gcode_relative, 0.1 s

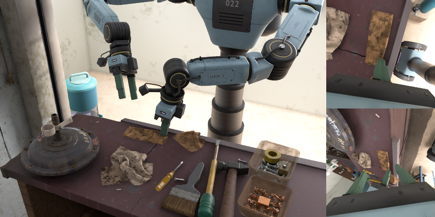R 477 -220 108, 45 40 -80, -86 -3 -50, 80. L 499 -85 21, 0 -18 -98, -100 -3 0, 0. Camera 1298 271 635, -78 -35 -52, -41 91 -1

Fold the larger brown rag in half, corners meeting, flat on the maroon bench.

T2 G91 G1 X-0.5 Y-0.2 Z-1.5
